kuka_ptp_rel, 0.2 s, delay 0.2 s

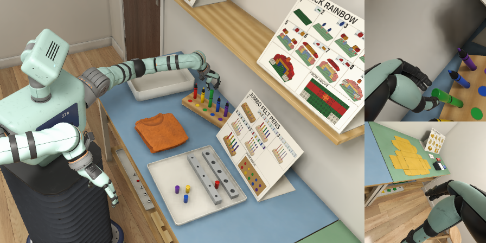R joints 139 71 -104 115 -110 81 -131, 478 -144 1187, 0 0 -100, 100 0 0, 81, tips 13 -10 103, 18 89 104, 3 90 105. L joints -13 69 40 75 74 -82 48, 303 776 946, 0 0 -100, -55 -83 0, 22, tips 13 -22 105, 18 -56 106, 3 -57 105. Torso joints 246. Base. Camera 1005 -553 2064, -41 62 -67, 81 58 5

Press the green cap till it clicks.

L: GRIP(5.0)
L: SET_thumb({thumb_x 0.1, thumb_y -5.8, thumb_z -0.8})
L: SET_index({index_x 0.0, index_y 3.0, index_z -0.9})
L: SET_middle({middle_x 0.0, middle_y 1.8, middle_z 0.0})
